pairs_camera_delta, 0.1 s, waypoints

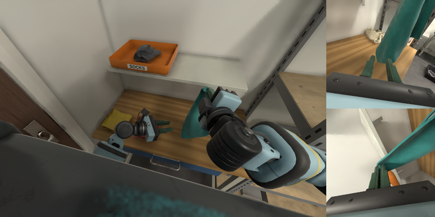R 148 -49 415, 9 -58 81, -31 76 57, 3. L 26 85 621, 89 0 46, 33 70 -63, 30. Base. Head 15 47. Camera 1443, 0 -68 -73

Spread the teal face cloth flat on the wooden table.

R: position x=+0 y=+0 z=-1 rotation rx=+0.1 ry=+0.1 rz=-0.1 grip=+1 | L: position x=+10 y=+11 z=-18 rotation rx=+0.7 ry=-1.7 rz=-2.9
